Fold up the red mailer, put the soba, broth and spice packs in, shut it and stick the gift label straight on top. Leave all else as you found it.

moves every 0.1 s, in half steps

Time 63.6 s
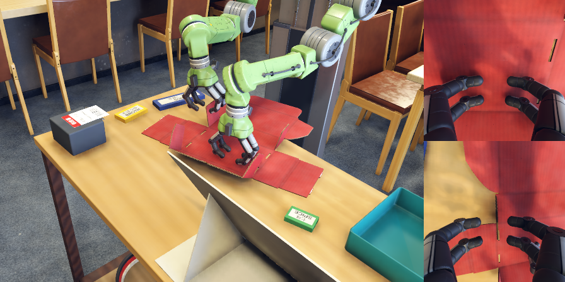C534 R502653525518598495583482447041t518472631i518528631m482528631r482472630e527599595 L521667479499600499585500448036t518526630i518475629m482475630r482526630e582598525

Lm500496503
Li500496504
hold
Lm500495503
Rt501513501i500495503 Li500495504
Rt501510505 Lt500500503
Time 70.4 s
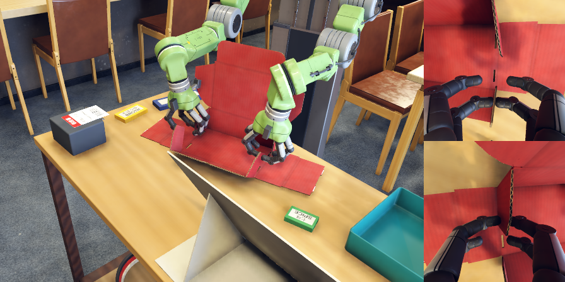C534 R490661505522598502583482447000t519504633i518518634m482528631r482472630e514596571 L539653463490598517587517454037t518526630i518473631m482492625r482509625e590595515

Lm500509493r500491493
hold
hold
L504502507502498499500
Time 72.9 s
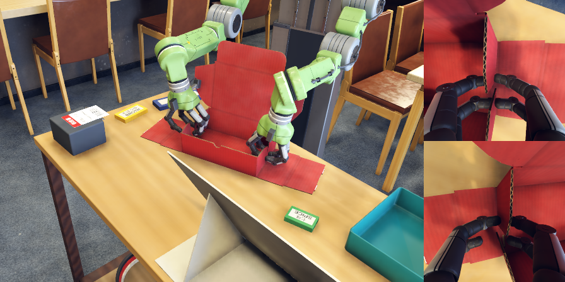C534 R490661505522598502583482447000t519504633i518519635m482528631r482472630e514596571 L543662474490598518587517454000t518505640i518488631m482492623r482508623e596601525

Lt500489494i500509496
Lt500486492
Lt500484491
Lt500483490
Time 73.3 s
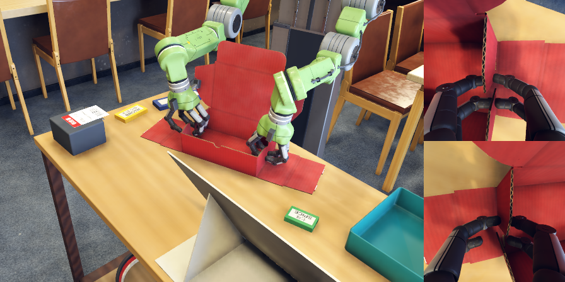C534 R490661505522598502583482447000t519504633i518519635m482528631r482472630e514596571 L543662474490598518587517454000t518502640i518487631m482492623r482508623e596601525

Lt500483490i500511495
Lt500483490
Rt500499501i500492497
Rt500500501i500498500 L500506504503498496500
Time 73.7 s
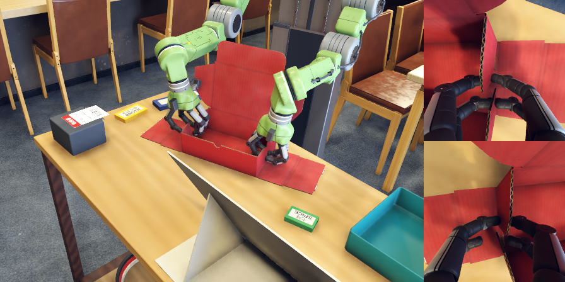C534 R490661505522598502583482447000t519504634i518518635m482528631r482472630e514596571 L544662474491598518587517454000t518500640i518485632m482492623r482508623e596601525

R501500502t500499500i500501500m500501500r500499500 L498508505
Rt500499499i500502500m500502500r500498500 L498510505505498496500
R501496502t500498499i500502500m500503500r500497500 L498510505504500494500
R500492500t500497500i500503500m500503501r500497501 L498512505504500494500
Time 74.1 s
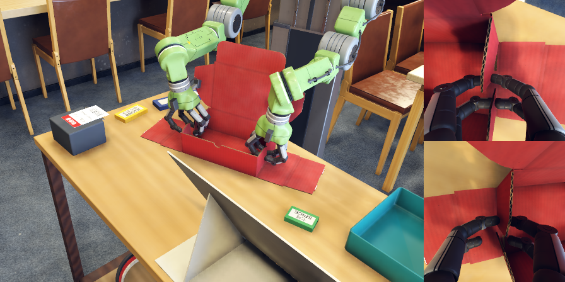C534 R490661505522598502583482447003t519501634i518520635m482530631r482470630e514596571 L543662475494598519588514455000t518499640i518484632m482492623r482509623e595600524

R500490500t500490500i500505499m500507506r500493507 L498512505505498496500
R500488500t500482498i500508497m500511513r500488514 L498514505505498496500
R500484500t500475499i500510497m500514514 L498514505504500494500
R500482500t500479499i500507497m500508509r500492509 L498512505
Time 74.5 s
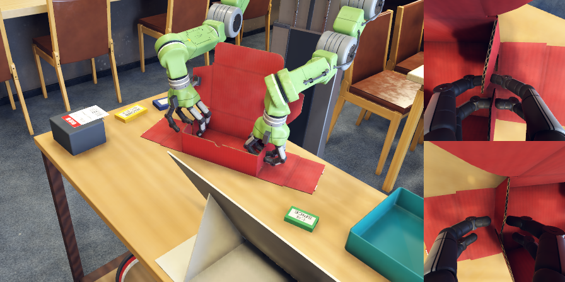C534 R490658505522598501583482447028t519483633i518527632m482542643r482458643e514595571 L543663475498598520589511456000t518499640i518484632m482492623r482509622e593599522

R498476496499498503500t500486500m500502504r500498504 L499512507503500496500
R493458481496490506500t500494499i500501499m500497499r500501500
R483442475493486508500t500498498m500496496r500503497
R469440491493490504500t500499499m500495495r500504495
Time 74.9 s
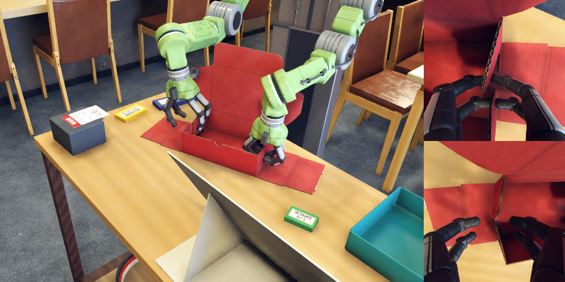C534 R488650502518598500587484453045t519470632i518531631m482542645r482458645e513593569 L542664475499598521590510457000t518499640i518484632m482492624r482509622e592599522

R452450517m500496495r500504495
R435472541499500498500i500499500m500496494r500504494e476478510 Le499504498
R427496556t500501499m500496494r500504494
R428518558500500504500t499500500m500496494r500504494
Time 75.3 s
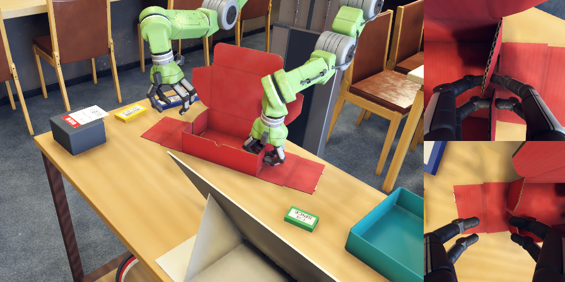C534 R475643509519598498587482454045t519470631i518531631m482536637r482463638e509589572 L542664475499598521590510457000t518499640i518484632m482492624r482509622e592599522

R433536550498500510500t500501500m500496494r500504494
R448558534498500514500t500500501m500496495r500504495 Le498494496
R464570522497500517500t500500501m500497497r500503497
R483566511t500499500r500502498
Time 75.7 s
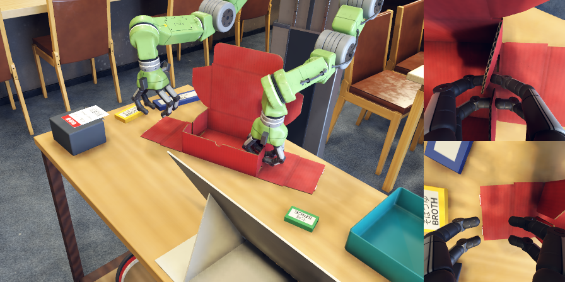C534 R463655517510599496589489455045t518470632i518530631m482531631r482469631e508593576 L542664475499598521590510457000t518499640i518484632m482492624r482509622e592599522

R495552504t500500499
R500528500499500503500
hold
hold
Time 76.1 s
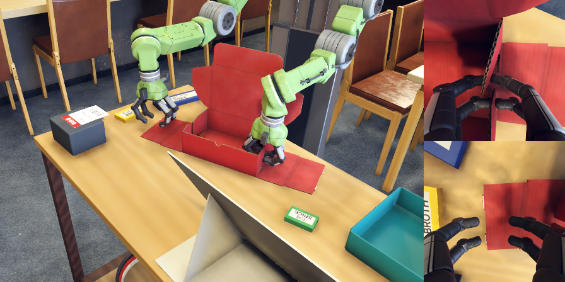C534 R462662517509600496589491455045t518470631i518530631m482531631r482470630e508595577 L542664475499598521590510457000t518499640i518484632m482492624r482509622e592599522

hold
hold
R503514501
R504526503501502502500
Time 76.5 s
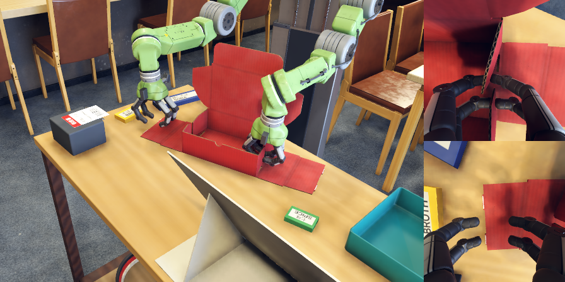C534 R462663517508600496589491455045t518470631i518530631m482531631r482470630e509596577 L542664475499598521590510457000t518499640i518484632m482492624r482509622e592599522

R504526503
R503520501
R508510498
R513502496
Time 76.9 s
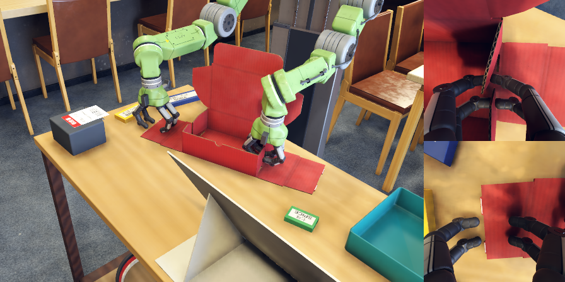C534 R463667517507600496588492454045t518470631i518530631m482531631r482470630e509597577 L542664475499598521590510457000t518499640i518484632m482492624r482509622e592599522

R517500494
R516500492498500496500
R511496495492500484500
R508492498486500471500t500501500i500499499m500499499
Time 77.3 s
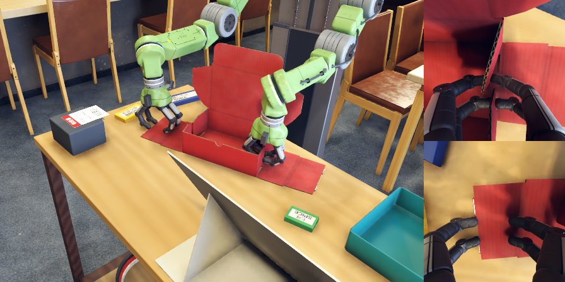C534 R465667516512599494588487454047t518467631i518530631m482531631r482467631e509597577 L542664476499598521590510457000t518499640i518484632m482492624r482509623e592599522

R506486499481500467500t500504499i500495498m500495498r500506498 L502508504
R506480499482500469500t500505499i500494498m500494498r500508498
R510472497489500477500
R514464493t500506498i500496499m500496499r500508498
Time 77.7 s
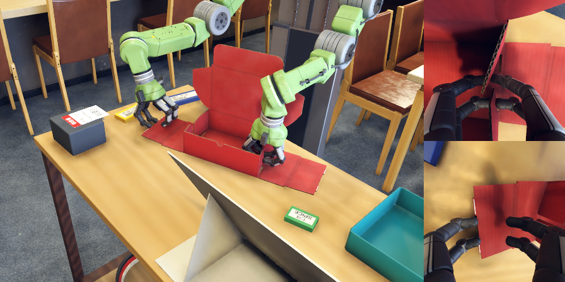C534 R466663516531594484583465457042t518467631i518525629m482526629r482468630e504595577 L542664475499598521590510457000t518499640i518484633m482492624r482509623e592599522

R523456489t500504499i500499500m500499500r500506499
R535454485501500502500t500503499i500501501m500501501r500504500
R544460481503500505500t500502500i500503501m500503501r500503500
R544470481506500508500r500502500
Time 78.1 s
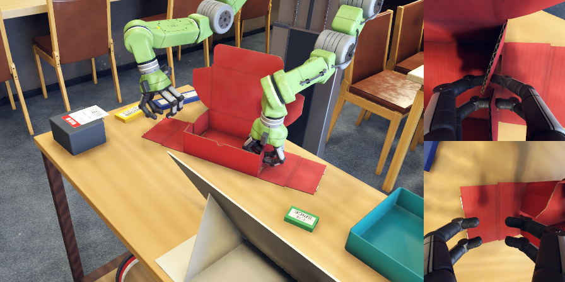C534 R472654513530594484583466457039t518470630i518525629m482525629r482472630e507594578 L542664476499598521590510457000t518499640i518484633m482492624r482509623e592599522

R504476498508500512500t500500501i500506501m500505501r500498501
R465490519507500514500
R443514530508500516500
R445538529510500515500
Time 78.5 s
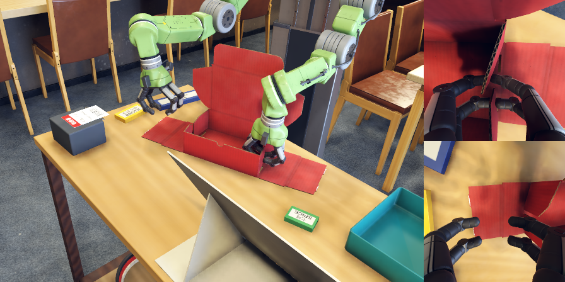C534 R467652515520597489586478455044t518470631i518530630m482530630r482470631e508594577 L542664475499598521590510457000t518499640i518484633m482492624r482509623e592599522

R464556513508500507500
R489564496507500501500
R512550474510500497500
R532528460512500497500
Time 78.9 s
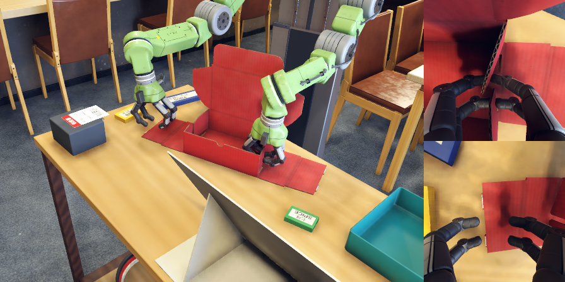C534 R463664515518598496587482454045t518470631i518531630m482530630r482470631e504594573 L542664475499598521590510457000t518499640i518484633m482492624r482509623e592599522

R539508452511500495500
R542498453511500495500
R544492463507500496500
R545486474
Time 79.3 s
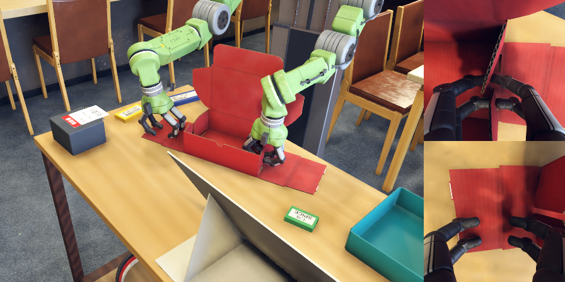C534 R472665505521598504586483452045t518470631i518531630m482530630r482470631e503591564 L542664475499598521590510457000t518499640i518484633m482492624r482509623e592599522

R538476482
R529468486
R523460489
R523454489
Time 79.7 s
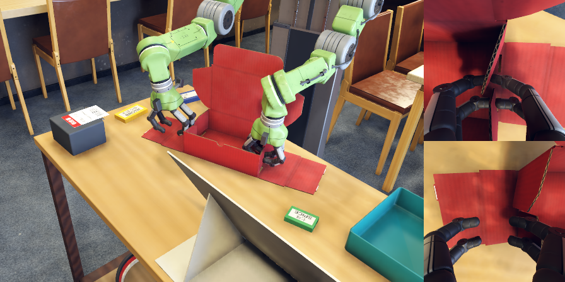C534 R478658502521598504586483452045t518470631i518531630m482530630r482470631e507591564 L542664475499598521590510457000t518499640i518484633m482492624r482509623e592599522

R527454487
R532458484
R538464482
R541468480
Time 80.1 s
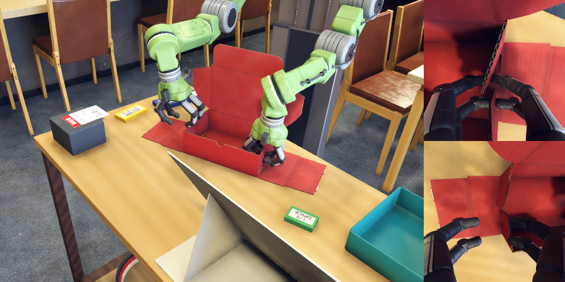C534 R485649498521598503586483452045t518470631i518531630m482530630r482470631e509589564 L542664475499598521590510457000t518499640i518484633m482492624r482509623e592599522

R543474479
R543482479
R529490486
hold
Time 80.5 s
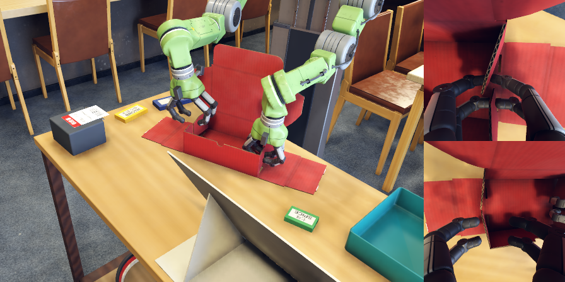C534 R493645494521598504586483452045t518470631i518531630m482530630r482470631e512588562 L542664475499598521590510457000t518499640i518484633m482492624r482509623e592599522

R501498502
hold
R495496504
R475486512
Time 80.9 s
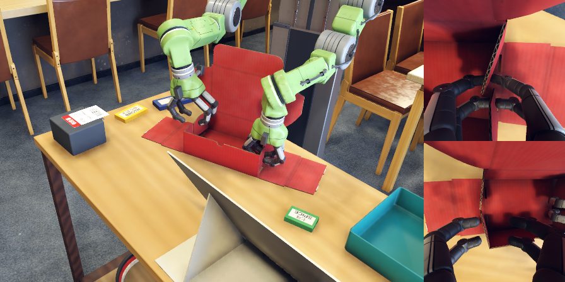C534 R493645494521598504586483452045t518470631i518531630m482530630r482470631e512588562 L542664475499598521590510457000t518499640i518484633m482492624r482509623e592599522

R451478524
R433484535
R421496543
R418502547e465484510 Le499502498
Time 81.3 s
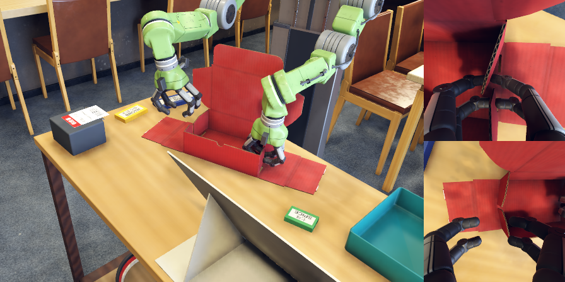C534 R479642501522598504586483452045t518470631i518531630m482530630r482470631e507586564 L542664475499598521590510457000t518499640i518484633m482492624r482509623e592599522

R421506548
R433522550497500508500
R449538554494500514500
R472558552489500519500
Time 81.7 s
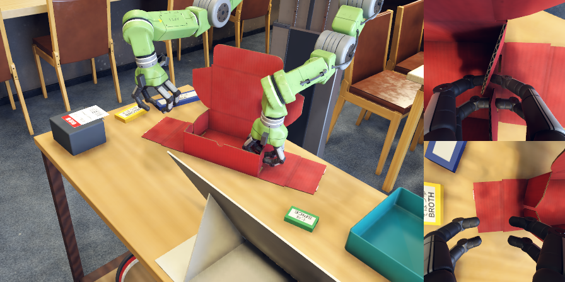C534 R464647512518598501587485453045t518470631i518531630m482530630r482470631e504587570 L542664476499598521590510457000t518499640i518484633m482492624r482509623e592599522

R490568543490498520500
R499564525494498514500
R501554511496500506500
R501530502
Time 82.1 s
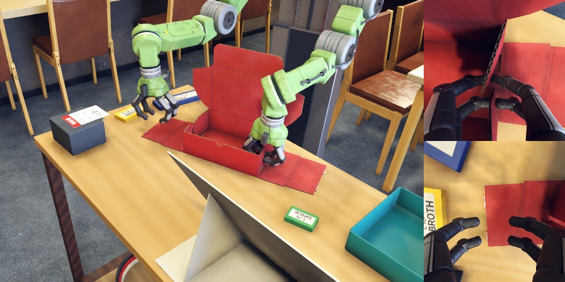C534 R463660517508600496588491454045t518470631i518531630m482530630r482470631e509595577 L542664476499598521590510457000t518499640i518484633m482492624r482509623e592599522

R500510500
hold
hold
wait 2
R503500501
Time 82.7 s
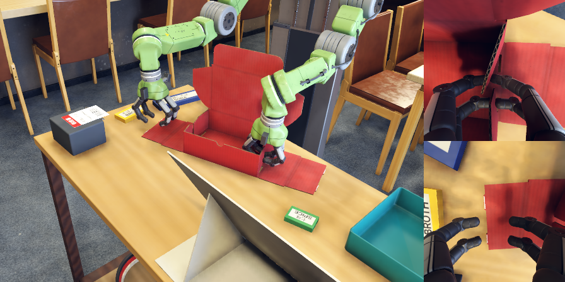C534 R462662517508600496588491454045t518470631i518531630m482530630r482470631e509595577 L542664476499598521590510457000t518499640i518484633m482492624r482509623e592599522

R504498503
hold
hold
R500500500
hold
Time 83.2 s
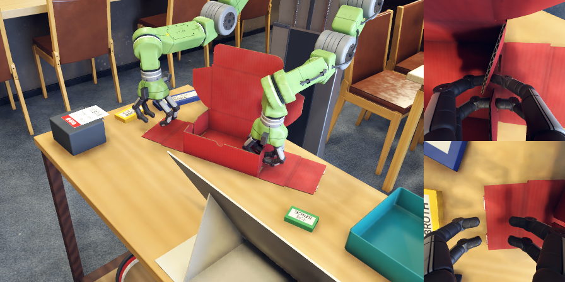C534 R463662517508600496588491454045t518470631i518531630m482530630r482470631e509596578 L542664476499598521590510457000t518499640i518484633m482492624r482509623e592599522

R503508501
R505520502
R505528502
R504524500
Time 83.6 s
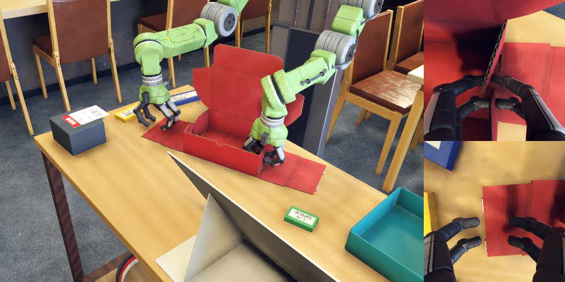C534 R463666518508600496588491454045t518470631i518531630m482530630r482470631e509596578 L542664476499598521590510457000t518499640i518484633m482492624r482509623e592599522

R506514499
R511504495
R517502494500502500500
R519500493
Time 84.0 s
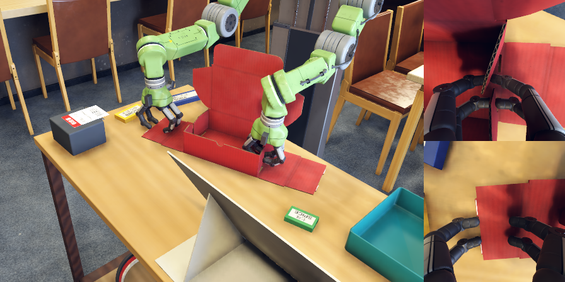C534 R465667516507600496588492453046t518469631i518531630m482530630r482470631e510597578 L542664476499598521590510457000t518499640i518484633m482492624r482509623e592599522

R515498495496500493500
R512494497489500478500
R510490497484500468500t500503499
R508484498481500465500r500503499
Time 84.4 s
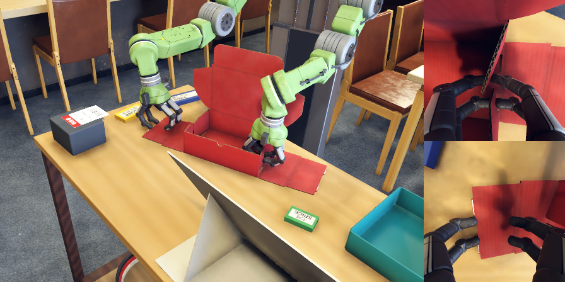C534 R467665516523597488585474455049t518465632i518531630m482530630r482466631e508596577 L542664475499598521590510457000t518499640i518484633m482492624r482509623e592599522

R510476497484500472500t500506498r500504499
R513468496491500482500t500507498r500505499
R522462491r500506498
R531460487499500498500t500509497r500507498
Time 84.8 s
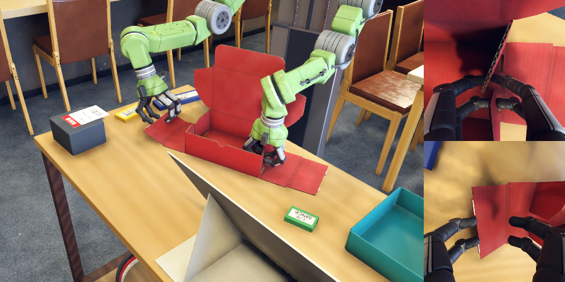C534 R468658515532593483583464457049t518466631i518531630m482530630r482467631e505595578 L542664475500598521589510456000t518500641i518484633m482492624r482510624e592599522

R539460483502500504500t500509498 Lt500500498
R548466479505500506500t500509498r500507499 Lt501503499
R523472489507500510500t500502500r500502500 Lt502506499
R481480511509500513500t500497501r500498501 Lt502502498i500510496
